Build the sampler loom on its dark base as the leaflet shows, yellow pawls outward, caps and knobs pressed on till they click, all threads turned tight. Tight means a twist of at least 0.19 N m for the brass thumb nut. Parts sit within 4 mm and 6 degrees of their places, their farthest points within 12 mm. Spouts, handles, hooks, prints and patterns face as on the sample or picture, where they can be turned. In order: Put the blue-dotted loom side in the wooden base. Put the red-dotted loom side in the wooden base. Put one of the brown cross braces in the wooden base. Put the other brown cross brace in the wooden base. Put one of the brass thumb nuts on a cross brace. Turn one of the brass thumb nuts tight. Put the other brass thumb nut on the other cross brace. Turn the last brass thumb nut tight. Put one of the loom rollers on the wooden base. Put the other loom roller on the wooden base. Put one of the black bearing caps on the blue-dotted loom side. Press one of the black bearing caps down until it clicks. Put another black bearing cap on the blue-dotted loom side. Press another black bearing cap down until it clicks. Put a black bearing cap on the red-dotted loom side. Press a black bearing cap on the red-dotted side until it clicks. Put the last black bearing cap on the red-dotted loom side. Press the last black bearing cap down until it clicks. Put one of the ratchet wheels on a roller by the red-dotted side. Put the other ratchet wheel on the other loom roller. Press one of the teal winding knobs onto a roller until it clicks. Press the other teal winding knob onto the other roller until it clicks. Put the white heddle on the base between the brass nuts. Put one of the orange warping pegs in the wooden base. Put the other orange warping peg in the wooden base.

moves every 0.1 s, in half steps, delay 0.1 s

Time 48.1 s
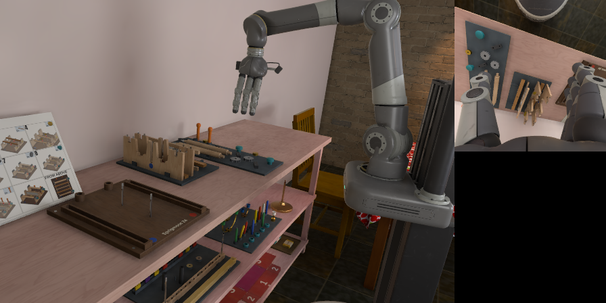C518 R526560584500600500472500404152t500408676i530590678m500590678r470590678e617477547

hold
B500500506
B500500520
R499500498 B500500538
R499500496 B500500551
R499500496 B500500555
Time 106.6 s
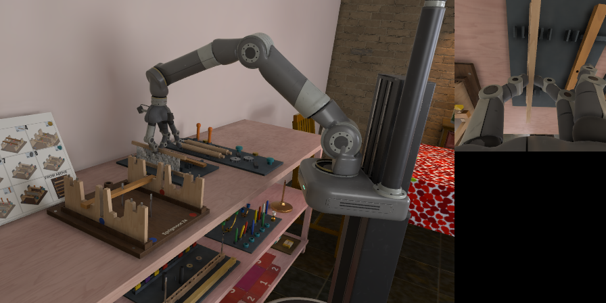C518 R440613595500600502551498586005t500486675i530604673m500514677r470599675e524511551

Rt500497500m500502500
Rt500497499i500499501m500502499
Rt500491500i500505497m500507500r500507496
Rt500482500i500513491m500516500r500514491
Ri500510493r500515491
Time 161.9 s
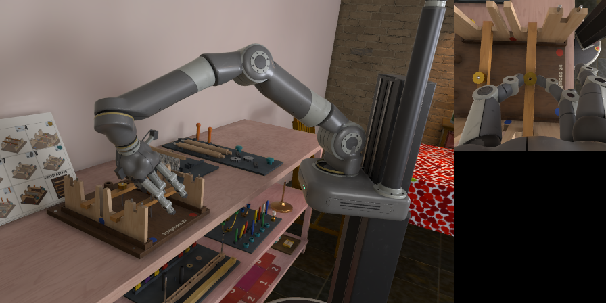C518 R454611490523585547586505449019t500477675i530594676m500520677r470595676e517519506

R500496500
R500482500
R500474500t500511497m500485495r500499500
R502472500t500507498m500491497
R500484500t500505498m500493498
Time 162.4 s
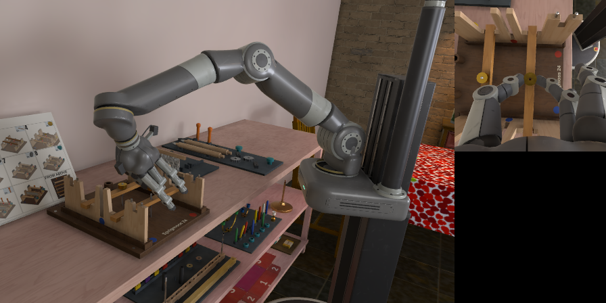C518 R454607490523585547586504449019t500477675i530594676m500520677r470594677e518518506

hold
R500500500
Rt500505499
hold
hold
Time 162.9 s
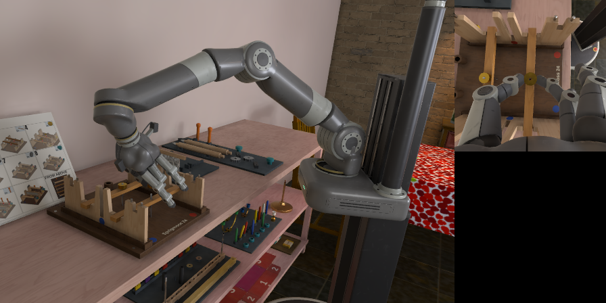C518 R454606490523585547586504449020t500477675i530594676m500521678r470594676e519517506

hold
R500508500498500498500
R498518500496500498500
R498522500496500498500
R500520500
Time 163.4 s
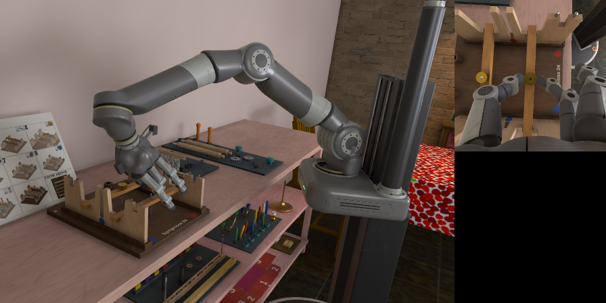C518 R454608490524586545586503449020t500477676i530594676m500521678r470594676e518518506

R500518500
R500516500
R500512500t500506498m500491497r500501500
Rt500507498m500489497
Rt500509497m500487496
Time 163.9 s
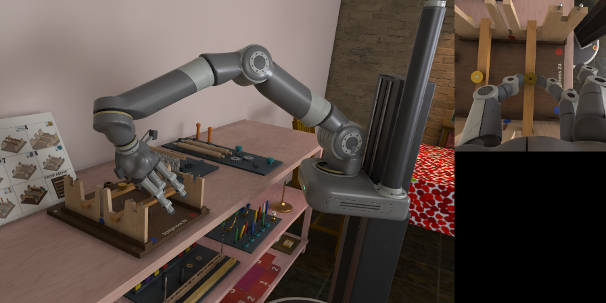C518 R454611489524586545586502449020t500477675i530594676m500520677r470595676e517520507

Rt500510497m500485495
Rt500511496m500483494
Rt500512496m500481493
hold
hold
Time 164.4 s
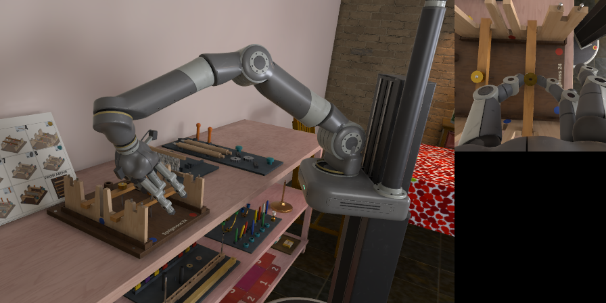C518 R454611489524586545586502449019t500478675i530594676m500520677r470595676e517520507

R500500502494500502500
R500492502488500503500
R500488504482500505500t500510497m500484495r500499500
R500488504480500507500t500509497m500486496e511470549
R500492502486500505500t500507497m500488496
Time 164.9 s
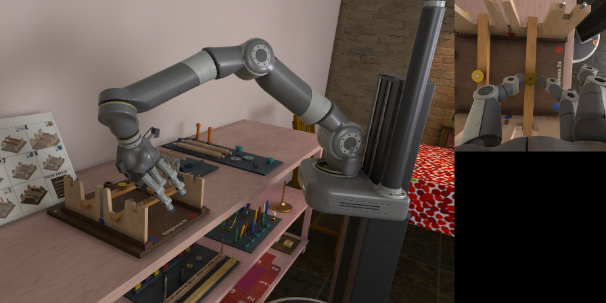C518 R454610490521591536586500449019t500478675i530594676m500520678r470594677e519516512

R500498500494500500500t500506498m500490497
Rt500505498m500492497
R500500500
hold
hold
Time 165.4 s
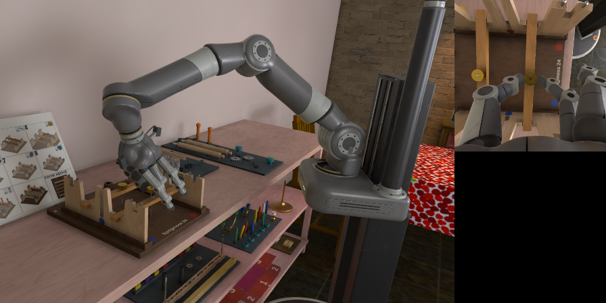C518 R454609490520592532586499449020t500477675i530594676m500521678r470594676e519513516

hold
R500506500502500498500
R500512502504500498500
R498516500504500498500
R500516500
R500516500
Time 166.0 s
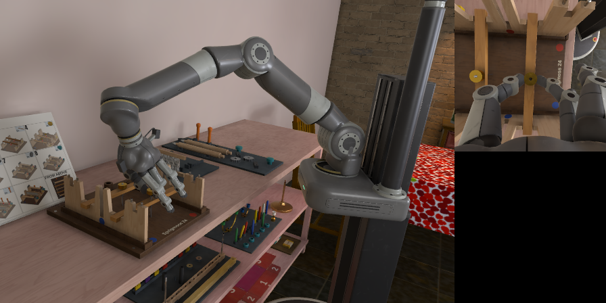C518 R454612490522591534586499449020t500477675i530594676m500521678r470594676e518516515

R500514500
R500508500
hold
Rt500506498m500489497r500501500
Rt500507498m500487496
Rt500509497m500485495
Rt500510497m500483494
Rt500511496m500482493
Rt500512496m500481493
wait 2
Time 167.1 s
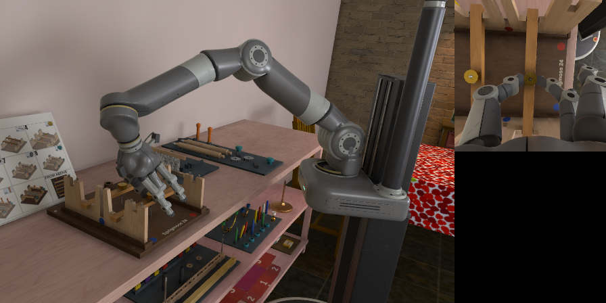C518 R454614490522591534586498449021t500477675i530594676m500521678r470595676e517517515

Rt500506498m500490497
Rt500499500m500499500
Rt500498500m500501500
Rt500497500m500502500
Rt500496500m500503500
Rt500494500i500509496m500507500r500508496
Rt500494500i500517491r500517491
Ri500520488r500517490
Ri500516489r500516489
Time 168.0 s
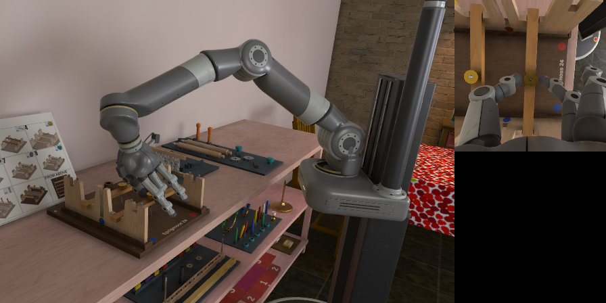C518 R454615490522591534586499449035t500470675i530606671m500528678r470607671e517517515

Ri500514490r500513490
Ri500510492r500511491
hold
R500498502494500504500r500504497
R502496504487500509500
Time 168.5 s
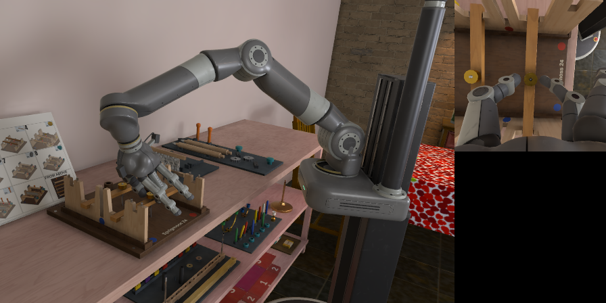C518 R454615490522592534586499449037t500469675i530623658m500529678r470623658e517517515

R504494506479500513500i500501499
R504494506475500516500
R504494506473500516500
R506494506471500516500
R504492504475500516500
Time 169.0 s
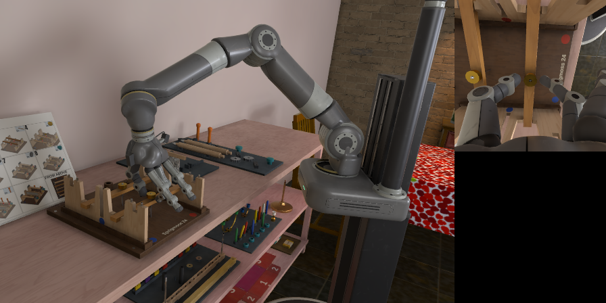C518 R454614491508599514586500449037t500469675i530625657m500529678r470625657e524506528

R504494504479500514500
R506496500485500509500
R510498497
R522500500
R535502516
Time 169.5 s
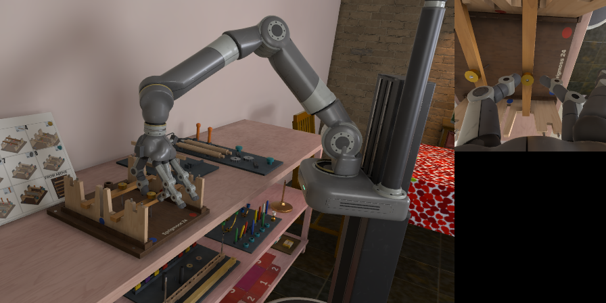C518 R456613490500600500586501449038t500468675i530625657m500529678r470625657e531500537

R547500517t500501500
R548500495t500503500
R532500470
R511500453
R488500447t500503500
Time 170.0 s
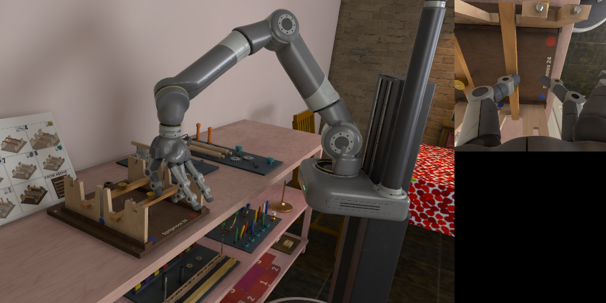C518 R467613490500600501585500448038t500468676i530625657m500529678r470625657e538494538

R460500449
R448502478t500497501
R453502509t500495501
R468500532t500496501
R485500547t500495501
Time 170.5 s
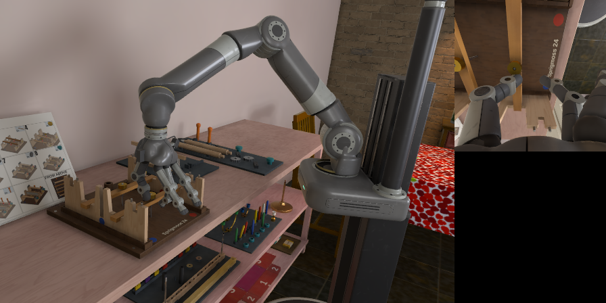C518 R457612483500600500586500449035t500471675i530625657m500529678r470625657e531500533

R510502555t500495501
R535502550
R548500523
R548500495t500502500
R532500472t500503500
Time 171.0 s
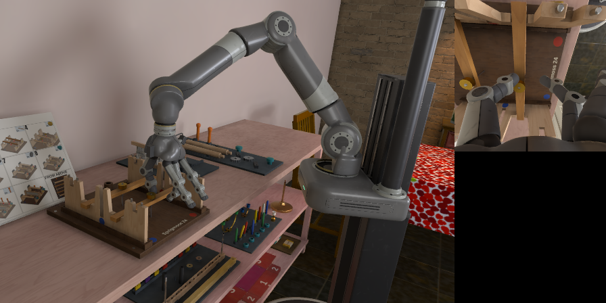C518 R463613492499600500586501449042t500464677i530625657m500529678r470625657e536496539

R513498453
R488498447t500505499
R460500445498496500500
R446504474
R451502509t500496500
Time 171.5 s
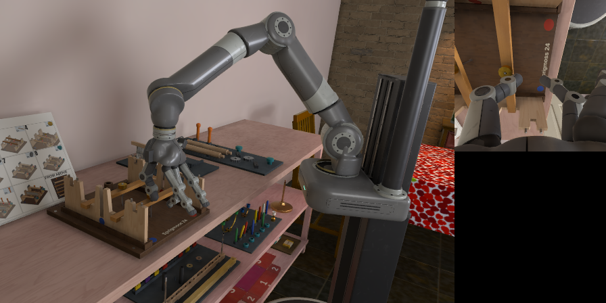C518 R462613481500600500586500449034t500472675i530625657m500529678r470625657e534497534

R466498532
R485500547t500495501
R510502555
R536502554t500498501
R548500525t500501500
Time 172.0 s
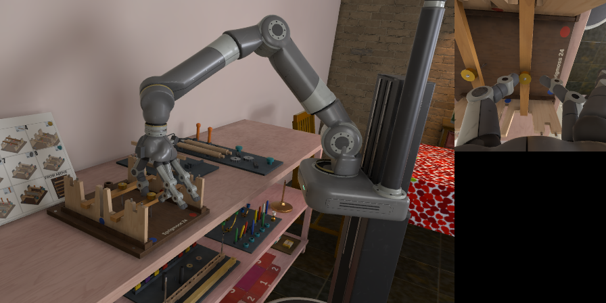C518 R458613491500600500586500449041t500465676i530625657m500529678r470625657e532499537

R546500493t500502500
R530500470t500502499
R513498453t500504499
R490498445
R462500445t500503499
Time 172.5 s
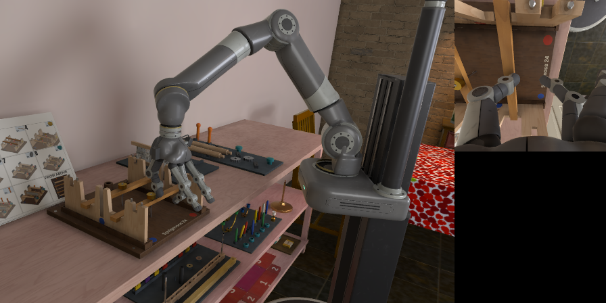C518 R467613488501600500585500447036t500470675i530625657m500529678r470625657e537494537

R448502472t500498501
R450502507t500497501
R466500532t500497501
R485500549t500496501e500500528
R510502555t500495501e514488533
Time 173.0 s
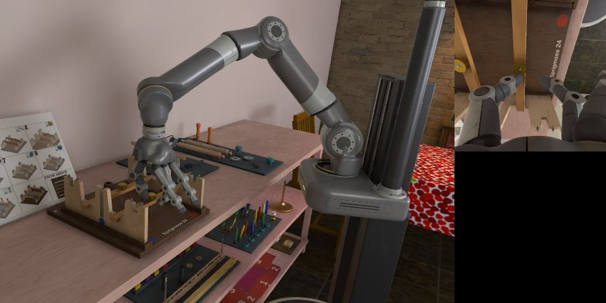C518 R456612484500600500586500450035t500471675i530625657m500529678r470625657e530500534

R536502554t500498501
R548500523
R545500491t500502500
R530500470
R513500453t500503499
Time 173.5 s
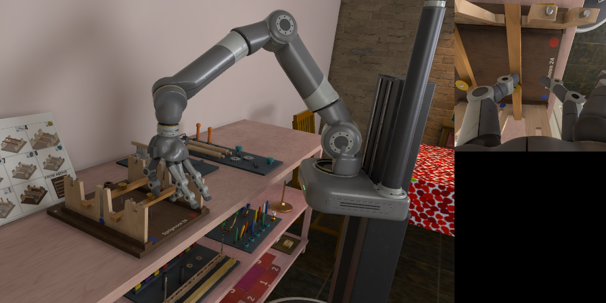C518 R465613491500600500586500449041t500465677i530625657m500529678r470625657e537495539

R488498445t500504499
R460498445t500503499
R448500472
R450502507t500497500
R464500533t500497501
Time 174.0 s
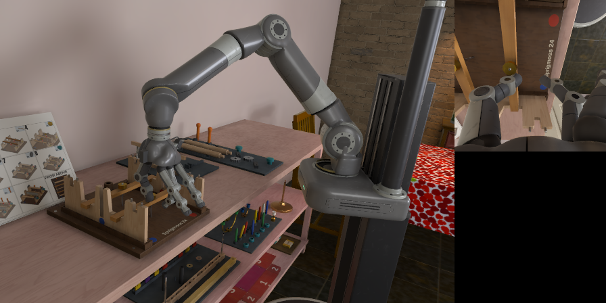C518 R459613481501600500586500449034t500472675i530625657m500529678r470625657e532499534

R476500554t500496501
R490500553t500495501
R498500530
Rt500499500
hold
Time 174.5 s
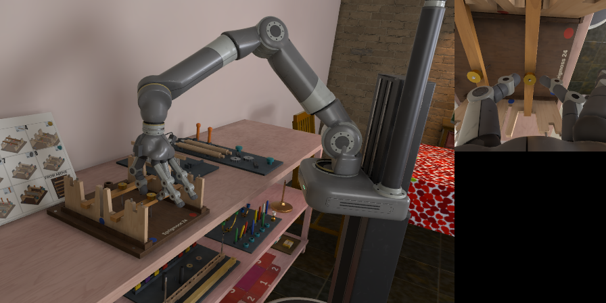C518 R455612491500600500586500449039t500467676i530625657m500529678r470625657e530500538

Rt500501500
hold
hold
hold
R500502472t500501500m500498500
R505502456t500505499i500497503m500492498r500498502
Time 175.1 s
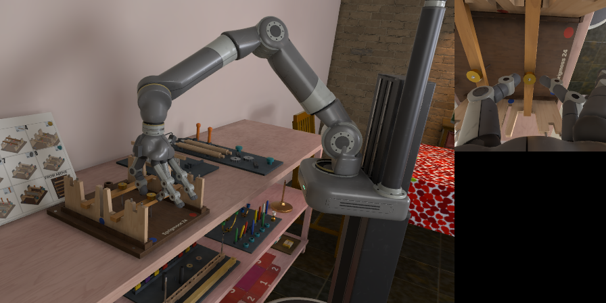C518 R455612490500600500586500449038t500468676i530625657m500529678r470625657e530500538

R524502500t500502500i500500501m500497500r500499500
R536500560t500507498i500495504m500491497r500497502
R513500575t500503500i500501499m500503501r500502498
R473500542t500506499i500503498r500503497
R444502480t500500501i500505496r500506495
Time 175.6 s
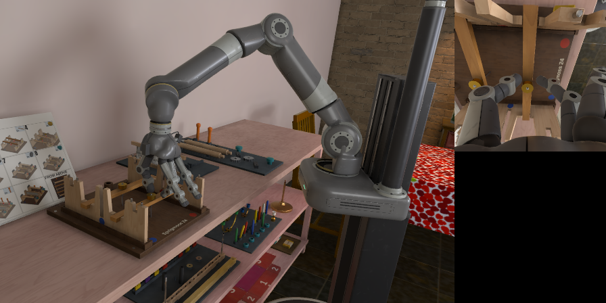C518 R457612496499600500586500449030t500471675i530620661m500524677r470619662e534498540

R449502435i500503497r500503497
R491498432r500505496
R535502461m500496499
R556498522
R549496567m500499500
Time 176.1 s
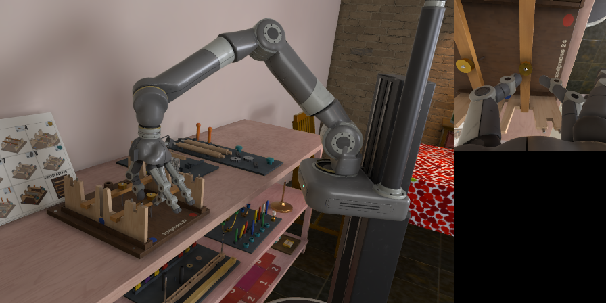C518 R455613485500600500586500449035t500470676i530624657m500528678r470624657e528502534

R513502571t500504499
R471500540t500506498
R444502480t500502499
R451504435
R489498429
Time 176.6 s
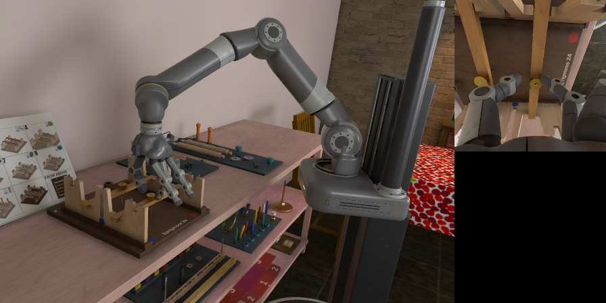C518 R452613493501600500586499449040t500471676i530624657m500533679r470624657e530501539

R533502458m500494499
R556498522m500498500
R551496569
R513502573
R471502542t500506499m500501500
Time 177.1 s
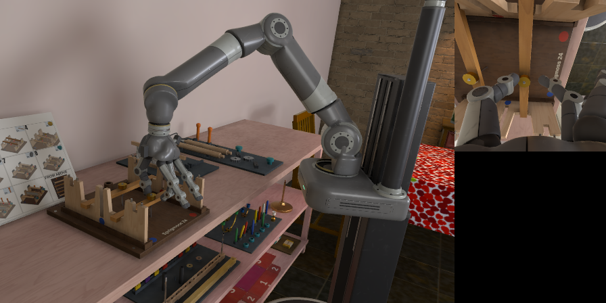C518 R459613494500600500586500449036t500467676i530624657m500527678r470624657e533497538

R444502480t500502500
R451504437
R491502459m500496499e485514485
R528504502502496502500m500494499
R531500520500468502500m500498500
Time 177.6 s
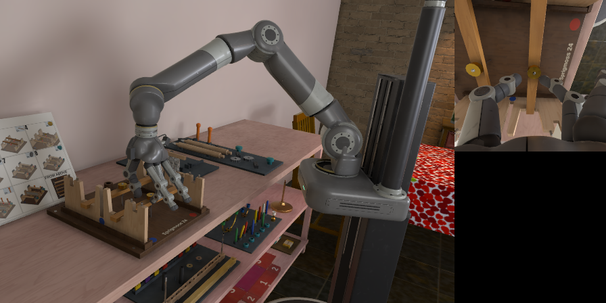C518 R452614489501600500586500449035t500470676i530624657m500528678r470624657e527503536

R513498507498438500500
R500502498500426498500
R500502500500430500500
R502500500500456500500
hold
